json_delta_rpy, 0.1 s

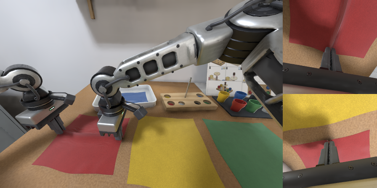R 346 44 25, 0 0 -100, -97 22 0, 2. L 397 264 25, 0 0 -100, -98 22 0, 2. Base. Head -7 31. Camera 129 -11 325, 85 -10 -52, -12 -99 0

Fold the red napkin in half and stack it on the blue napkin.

{"right": {"position": {"x": -0.5, "y": 0.3, "z": 9.6}, "grip": 0.00}, "left": {"position": {"x": -0.2, "y": 0.2, "z": 9.6}, "grip": 0.00}}
